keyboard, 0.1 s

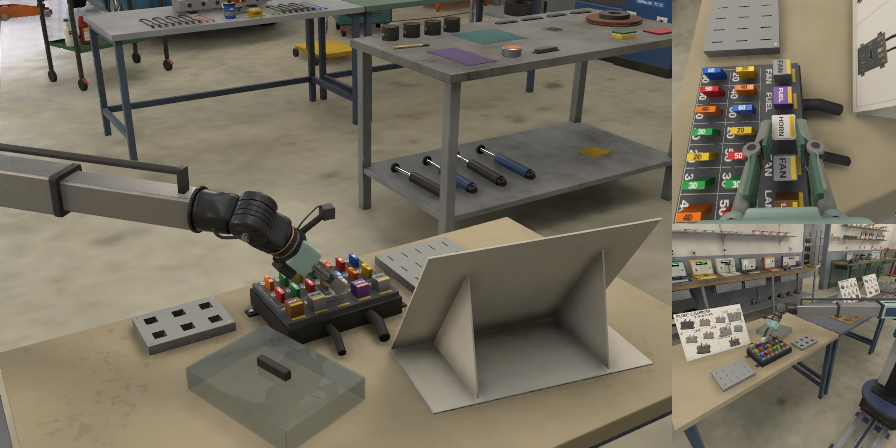R -19 718 1287, 59 74 32, 47 1 -88, 27. Base. Camera 812, -1 42 91, 100 2 0

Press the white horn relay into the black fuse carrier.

> x26
